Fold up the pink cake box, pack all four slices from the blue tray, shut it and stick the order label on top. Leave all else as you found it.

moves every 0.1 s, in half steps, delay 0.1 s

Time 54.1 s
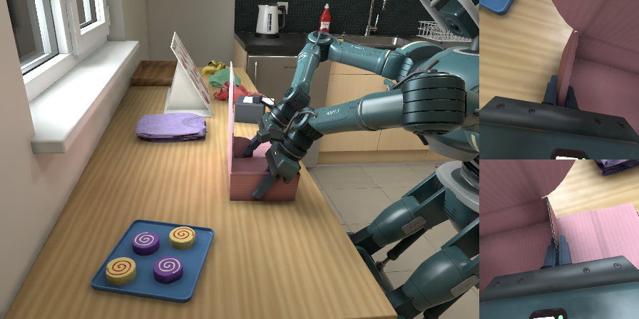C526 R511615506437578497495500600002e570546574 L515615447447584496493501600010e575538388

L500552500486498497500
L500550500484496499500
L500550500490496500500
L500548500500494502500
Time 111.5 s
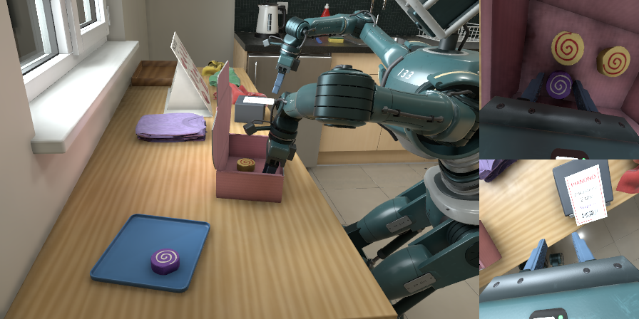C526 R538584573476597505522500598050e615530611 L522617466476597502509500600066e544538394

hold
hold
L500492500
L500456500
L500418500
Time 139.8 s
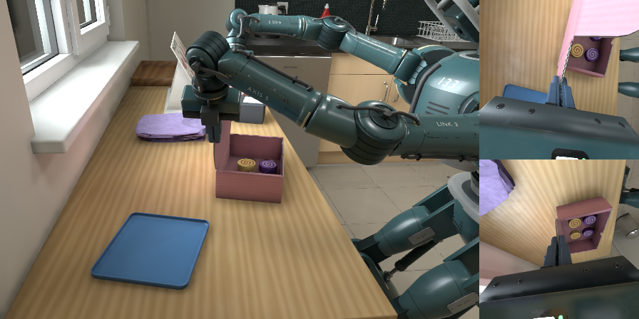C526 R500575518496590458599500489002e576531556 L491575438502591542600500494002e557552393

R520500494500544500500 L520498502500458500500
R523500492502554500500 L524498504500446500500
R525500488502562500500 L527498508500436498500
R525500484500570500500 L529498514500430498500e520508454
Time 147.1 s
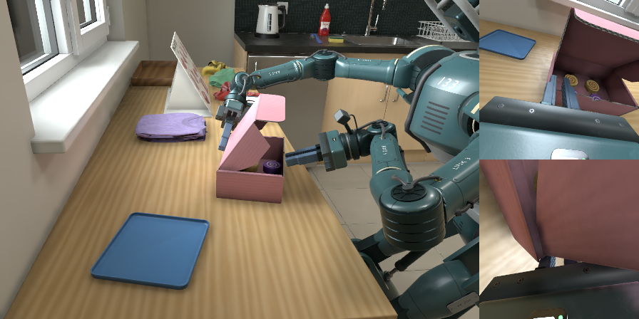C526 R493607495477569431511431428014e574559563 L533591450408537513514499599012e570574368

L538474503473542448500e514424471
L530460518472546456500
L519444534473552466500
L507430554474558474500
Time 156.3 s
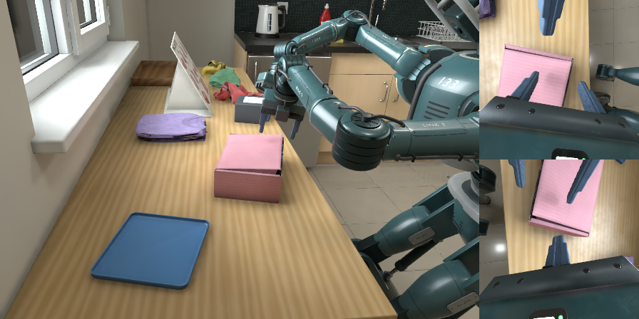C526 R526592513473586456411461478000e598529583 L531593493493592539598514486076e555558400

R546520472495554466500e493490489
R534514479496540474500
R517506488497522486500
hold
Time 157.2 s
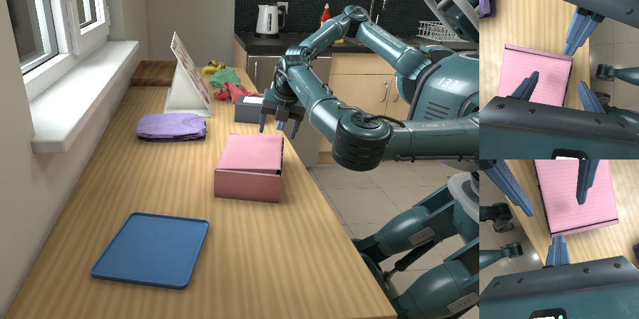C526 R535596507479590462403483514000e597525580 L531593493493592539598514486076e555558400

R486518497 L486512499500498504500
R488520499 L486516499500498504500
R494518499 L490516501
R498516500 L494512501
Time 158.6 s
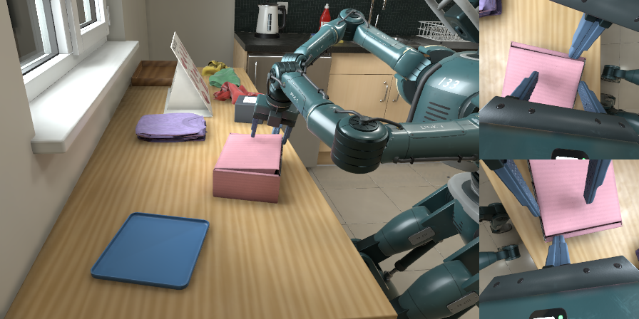C526 R532601506478589460403482513000e594528579 L525597493490592539598516487077e555560402

R500530502 L490500501
L490496501
L490490501
L490486501
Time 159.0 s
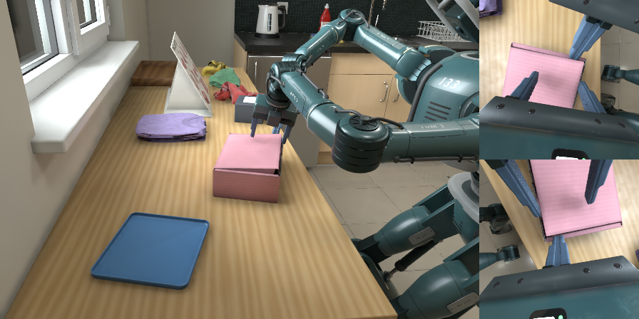C526 R532601506478589460403481513000e594528579 L525596493490592539598516487077e555560402

L490482501
L488480501
L486478501
L486476501
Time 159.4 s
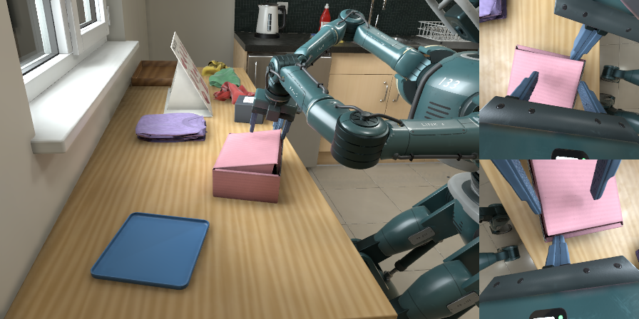C526 R532601506478589460403481513000e594528579 L524592493490592539598516487077e555558403

L486476501e500482502
L484476501e500478504
L484478501
L482480502
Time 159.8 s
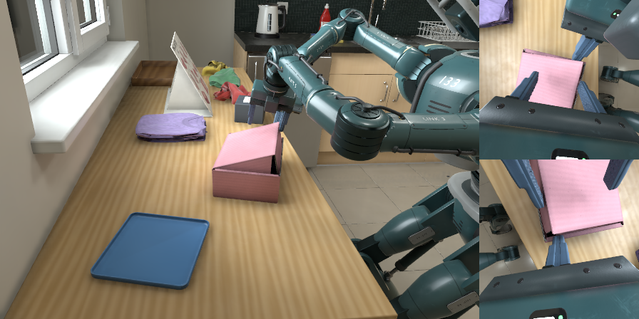C526 R532601506478589460403481513000e594528579 L523587494490592539598516487077e555555404

L482480502
L484482501
L484484501
L484486501
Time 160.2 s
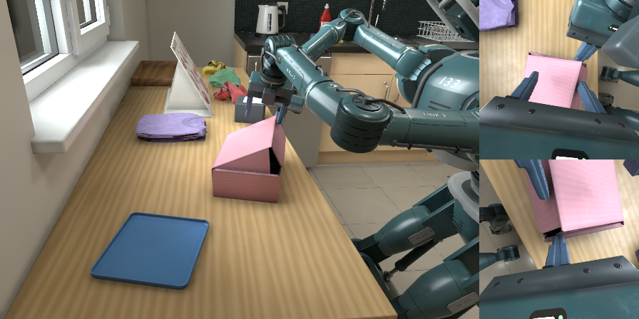C526 R532601506478589460403481513000e594528579 L521581494490592539598516487077e555551406

L486490501
L488498501
hold
hold
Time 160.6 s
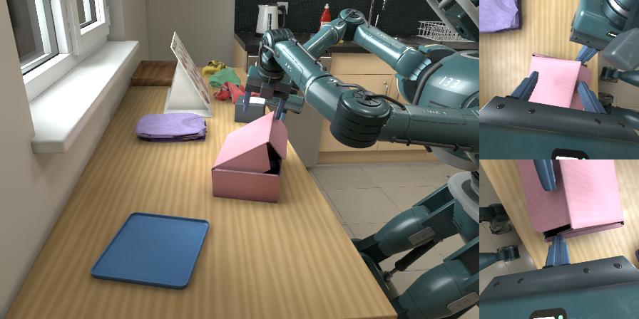C526 R532601506478589460403481513000e594528579 L520579494490592539598516487078e555550407

L500492500500500502482
L508478499
L512472497
L514474495502500502500
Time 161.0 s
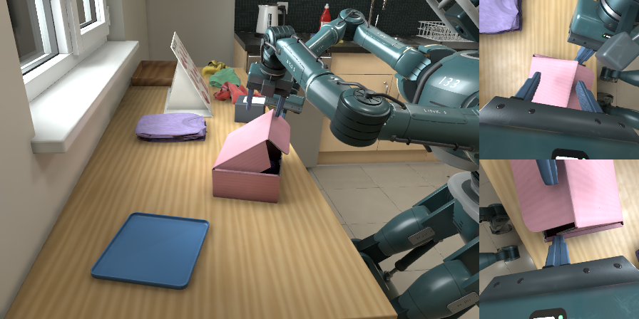C526 R532601506478589460403481513000e594528579 L521577494490592539598517487064e555549407

L511478485506500501500
L508482471512502501500
L508480449522504502500
L512472433528506504500e521526398
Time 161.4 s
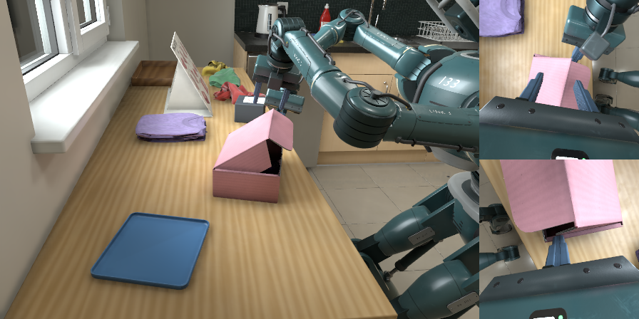C526 R532601506478589459403482513000e594528579 L524571490488589543597519487059e556549401

L514470425532508503500
L512476425532508501500
L505490423532508501500
L501502424532510501500
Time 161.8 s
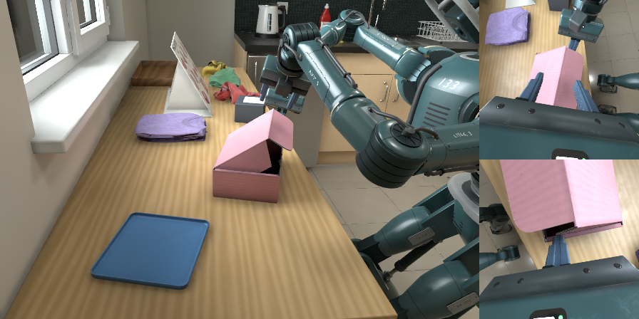C526 R532601506478589459403482513000e594529579 L527565473489574566596525488059e565559373

L499508424532510499500
L499510422534510499500e562546428
L499510420534510501500
L499508420532508499500
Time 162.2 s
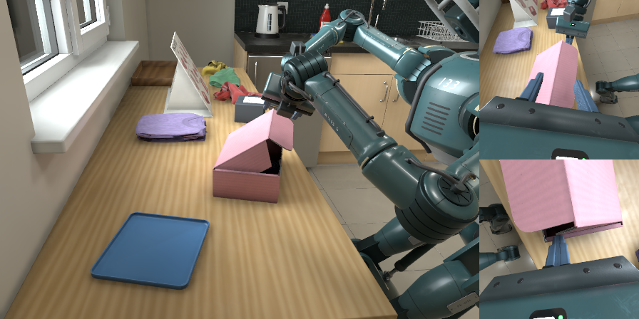C526 R532601506478589460403482513000e594528579 L528566455495555583595529487059e578570357

L502510434533502487500
L508514453534498475500
L514518479533492459500
L518522496531486443500
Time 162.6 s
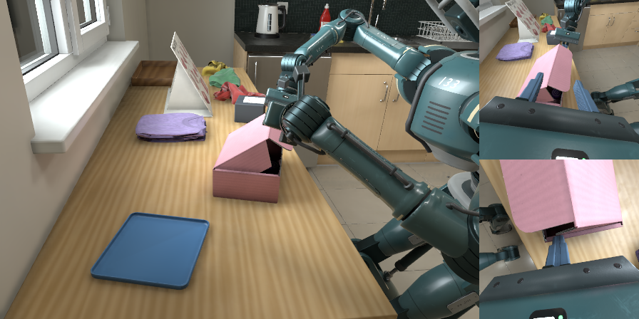C526 R532601506478589460403482513000e594528579 L530568443500535594597523492059e587576351

L516522505533486437500e539522483
L510522503533484437500e539528487
L506524499533484437500e540546497
L504526498533484437500e543560504
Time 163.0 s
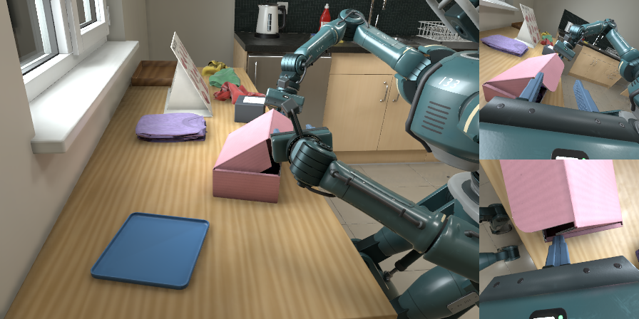C526 R532601506478589460403482513000e594528579 L534572443499511599598479503059e596582347

L500528496533484437500e545564510
L495530492533484437500e550566516
L493532489533484439500e552568522
L491534487531486441500e552564526
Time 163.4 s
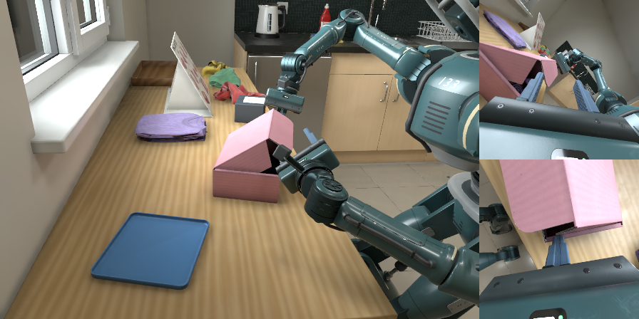C526 R532601506478589460403482513000e594528579 L534578441484487598572430503059e609599350

L491530489526488454500e542550524
L491524493517492468500e532534517
L494514497509496483500e515518511
hold
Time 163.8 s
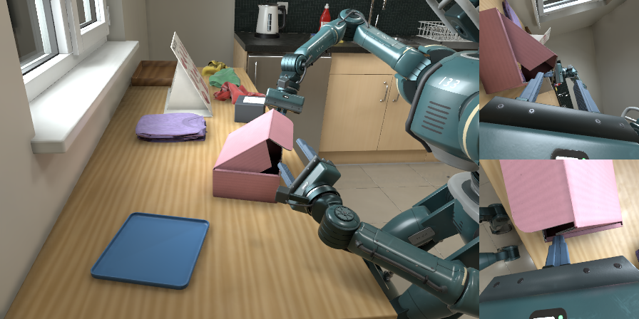C526 R532601506478589460403482513000e594528579 L533583439471478593547412494059e616607354

hold
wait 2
L496502502
hold
L496502502
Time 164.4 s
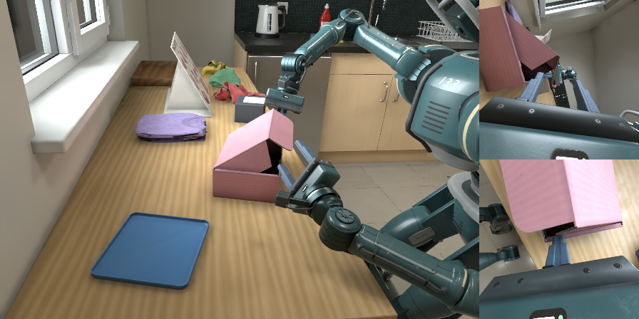C526 R532601506478589460403482513000e594528579 L533583439471478593547412494059e615607354

hold
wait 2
L496502500500500500462
hold
hold
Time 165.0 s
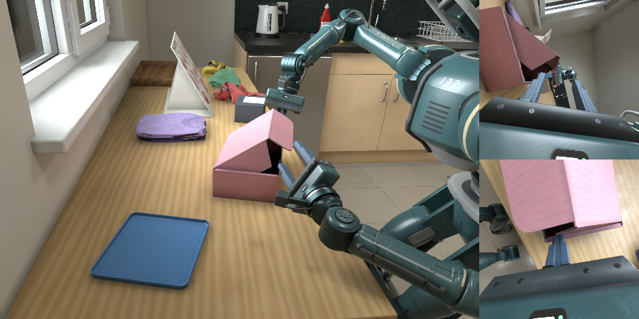C526 R532601506478589460403482513000e594528579 L533583439471478593547412494049e615607355

hold
hold
hold
L495502510
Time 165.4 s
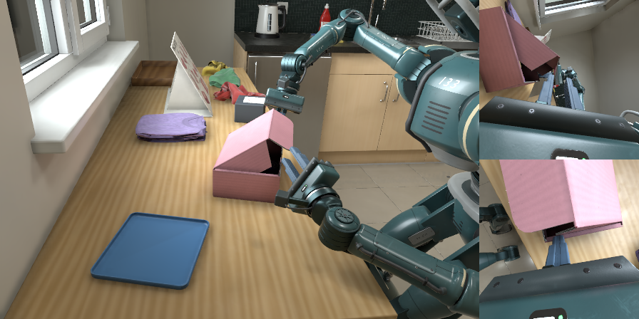C526 R532601506478589460403481513000e594528579 L533583439471478593547412494021e615607355

L492502527500500504500e488522525
L490500541501500508500e481532538
L486500549501500508500
L486500549501500506500
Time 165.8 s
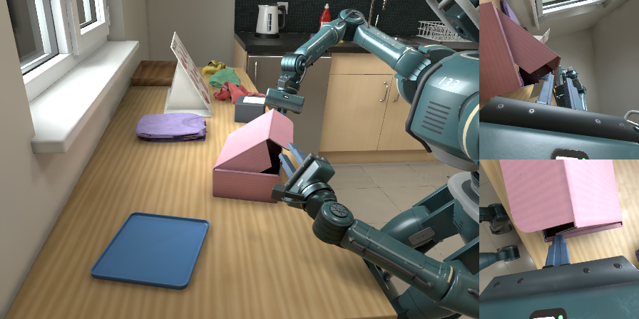C526 R532601506478589460403481513000e594528579 L531583447472476593551414493021e611612361

L486500545501500506500
L489502531500500504500
L493502515500500502500
hold
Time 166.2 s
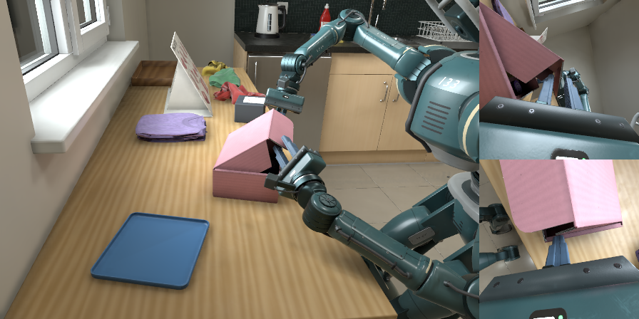C526 R532601506478589460403482513000e594528579 L529583454473474593554416492021e607614366

L498502500
hold
hold
L498502500500500500494
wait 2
L496502500500500498494
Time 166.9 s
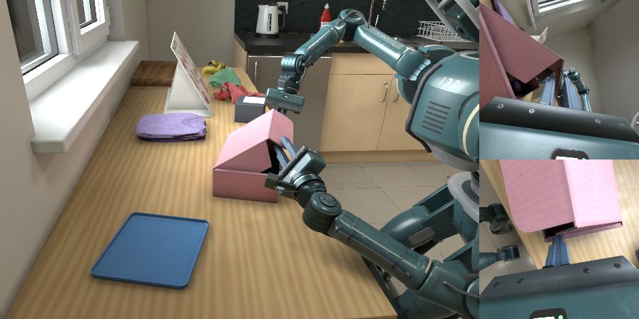C526 R532601506478589460403481513000e594528579 L529583454473474593554416493015e607614366

hold
L498502500500500500497
hold
L496502500500500500497
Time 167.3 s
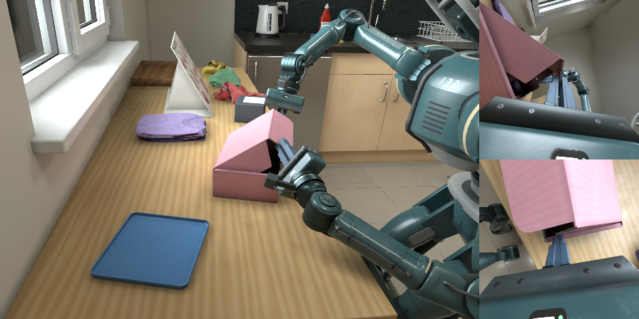C526 R532601506478589460403481513000e594528579 L529583454473474593554416493003e607614366

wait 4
L498502500500500500504
hold
L496500500500500498500
L492490501499500492500
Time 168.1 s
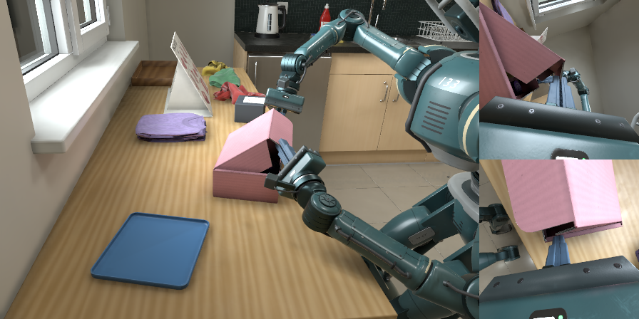C526 R532601506478589460403482513000e594528579 L529583454473474593554416492002e607614366

L486478503498500482500
L480470504496500476500
L474468504496500474500
L470466505497502470500
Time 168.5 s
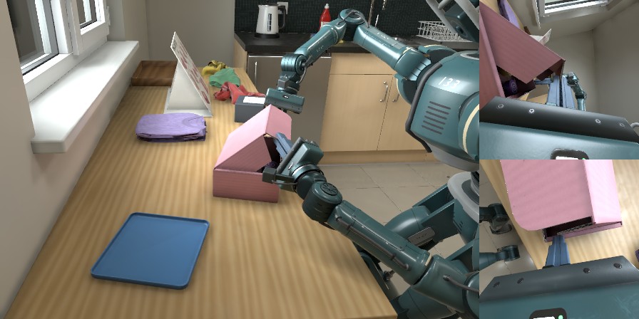C526 R532601506478589460403481513000e594528579 L527578455470480593543410494002e603608361

L466464507497502466500
L460462507495502464500
L455462508497502462500
L450464506496502458500
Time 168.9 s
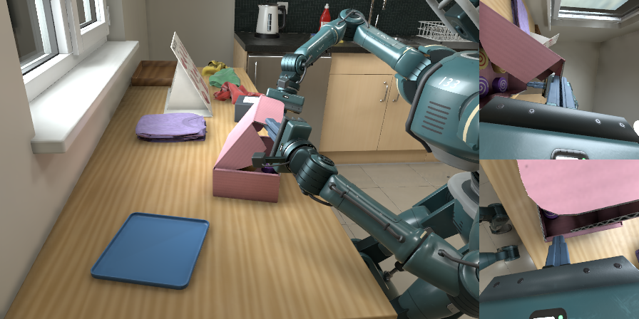C526 R532601506478589460403481513000e594528579 L519569456466493594516401499002e590589355

L447466509496500458500
L443470509496500458500
R502530502 L439474509496500456500e450440524
L437480510496500456500e451446532
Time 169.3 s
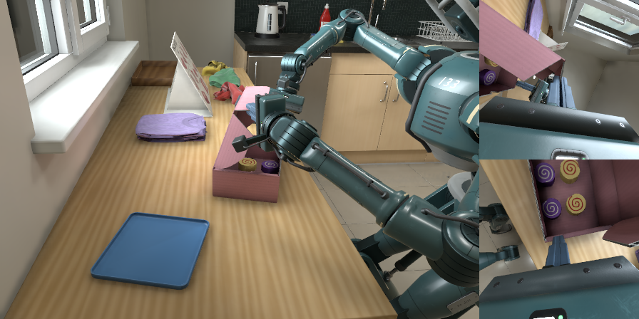C526 R532601506478589460403481513000e594528579 L509563457466507594488401503002e582578356

L437486510498500458500e451456540
L437492510499500460500
R502530504506500495500 L439498509497500460500
L439504509497500462500
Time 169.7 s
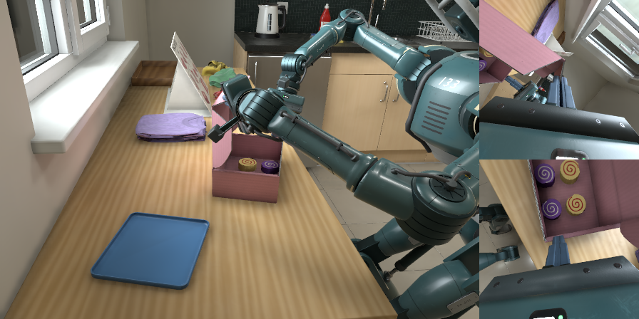C526 R532601506477589460403481513000e594528579 L496559459470521593457410507002e571567365

L443508509497500466500
L449512508497498468500
L454514506497498470500
L458516506498498474500
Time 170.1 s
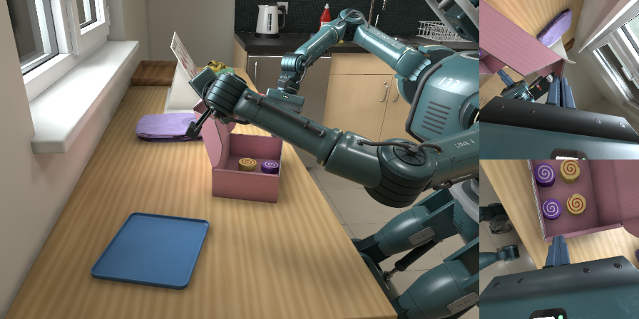C526 R532601506478589460403481513000e594528579 L484559461478532592434425510002e562560378

L466516505498498480500
L488510501499498494500
L514502497501498512500
L538496493502498528500
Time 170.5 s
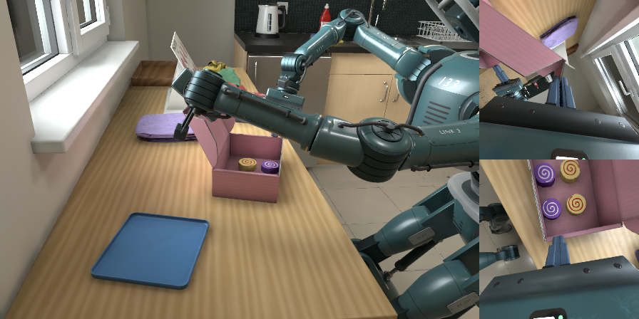C526 R532601506478589460403481513000e594528579 L479560461482535592426434511002e558557388

L555494491505498540500e546534406
L563498490506498544500e551536411
L563502490506500544500e552536425
L554504493505500536500
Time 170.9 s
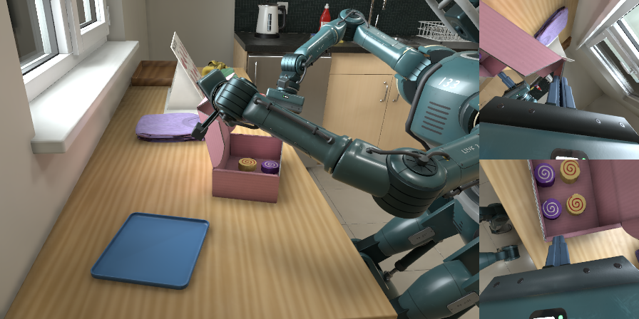C526 R532601506478589460403481513000e594528579 L490558460473526593446416507002e566564371

L538506495502500526500
L518504498501500514500
L504502500
hold
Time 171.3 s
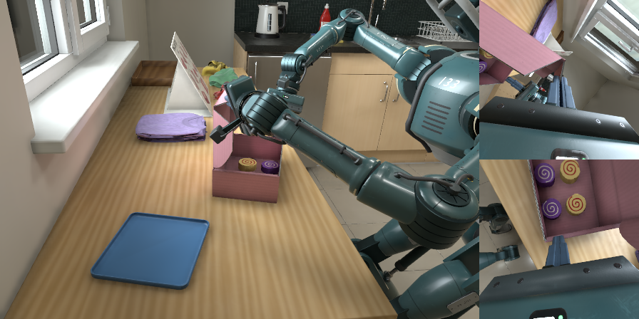C526 R532601506478589460403481513000e594528579 L498559458469518593464407506002e573569362

hold
R502506504 L498502502502500500538
R503482506504498498500 L498502498
R505466514505488506500 L504498476
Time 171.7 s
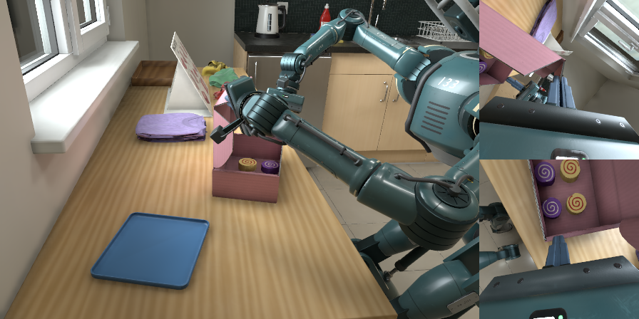C526 R532600507479590461402483512000e595527579 L498560458469518593464407505011e573569362

R508454525507474513500 L512490453
R514444543510456523500 L515490442
R515434553513442529500 L515492446498502502500
R512442543517438531500 L519498468493506511500
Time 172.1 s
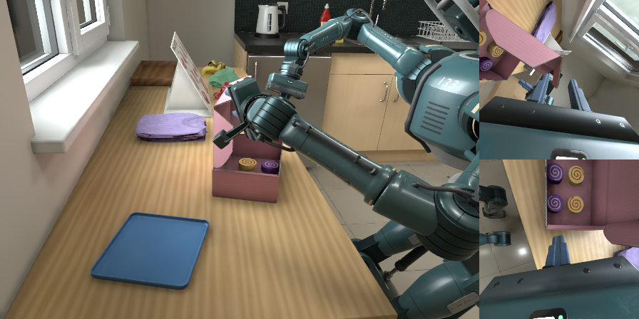C526 R534589514477589460406470487000e601527584 L501558449469517593464407505040e578569357

R502458526523436528500 L521504490486514521500
R495468512526434526500 L530508501477522534500
R490474505528436526500 L540510503470528547500
R488476503528436526500e489486487 L544512498464532553500e502488496
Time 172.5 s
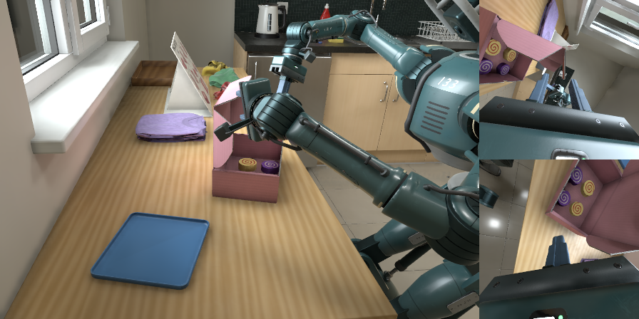C526 R535580519476590464432458440000e605529588 L507558446476524594485403521040e580569355

R486474503528436526500e491484487 L542514494465534555500e502484496
R484472503528436526500 L538516493464534553500
R484472501526436526500 L535518491464532553500
R482474502526436526500 L531516487464532553500
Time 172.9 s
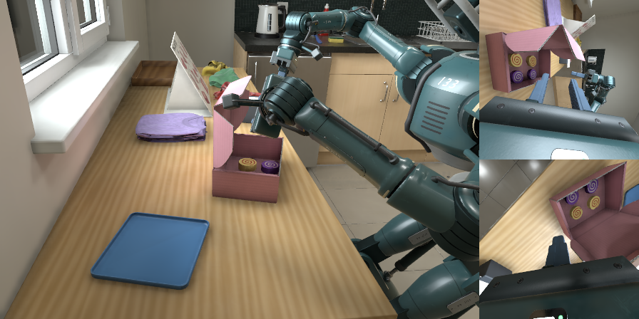C526 R531574519474592471478465409000e603526585 L515561445486541590532416544040e580567354

R482472500528436528500 L529516485463534555500
R480470498528436528500 L523514484465534555500
R478468498528436526500 L521514484464532553500
R463472495522446520500e482488479 L515516489464526545500
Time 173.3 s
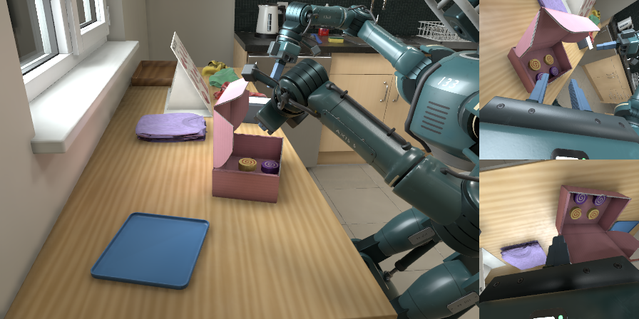C526 R527567519468592476530486406000e601525583 L521565441487559580572451548040e581564353

R449476492517460517500 L510518497463516535500
R443484491511478509500 L502532520465494513500
R451490492502492504500 L498544544465470489500e459472538
R470498497 L499552556466452475500e445466557
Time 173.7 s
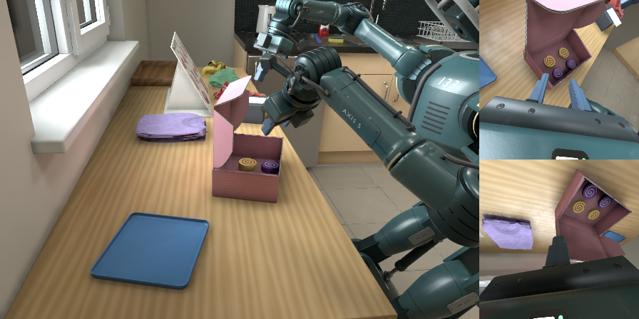C526 R516562517465591477553500415000e594523576 L522572444477578558578479559040e576559357

R490500499 L503552558467446471500
L509550557467444471500
L513550555467444471500
L508556551468448475500
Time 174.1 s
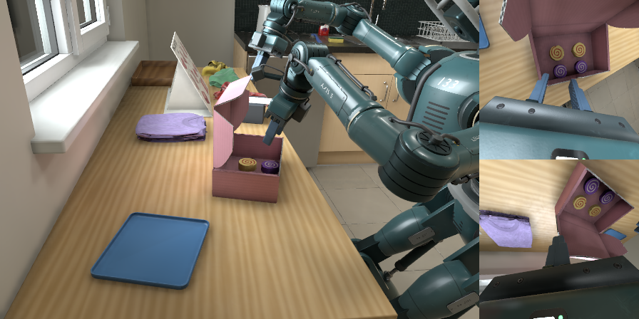C526 R514562517464591477553499415000e593523575 L524581455477593530547484587040e566554370

L502562546470452480500
L497556534479464488500
L496540520486478495500
L497522510
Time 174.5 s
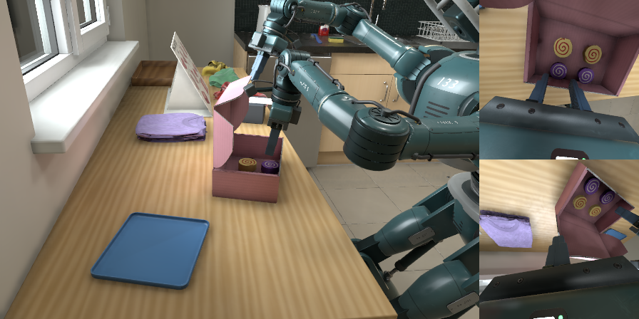C526 R514562517464591477553499415000e593523575 L524593464483598505516498599040e558553390

L498506504498498500500
hold
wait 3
L502500498
hold
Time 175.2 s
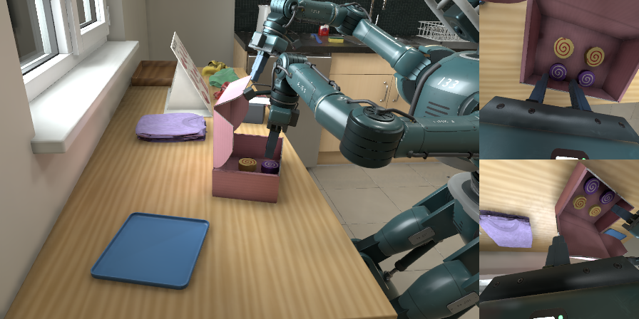C526 R514562517464591477553499415000e593523575 L523595465483598502514500599040e557553393

hold
hold
R500500500502500500530 L500522500500500500526
L500546502
